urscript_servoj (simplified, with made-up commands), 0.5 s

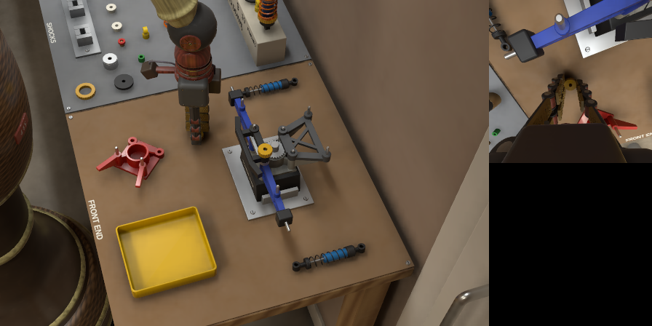R joints -7 22 42 93 0 22 0, 535 58 27, 0 0 -100, 13 -99 0, 22. Torso joints 340. Camera 738 -822 1191, -7 57 -82, 99 15 2
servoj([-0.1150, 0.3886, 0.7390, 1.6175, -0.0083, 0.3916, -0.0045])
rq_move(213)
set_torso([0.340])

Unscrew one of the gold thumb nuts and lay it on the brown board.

servoj([-0.1162, 0.3891, 0.7376, 1.6166, -0.0109, 0.3951, -0.0009])
rq_move(183)
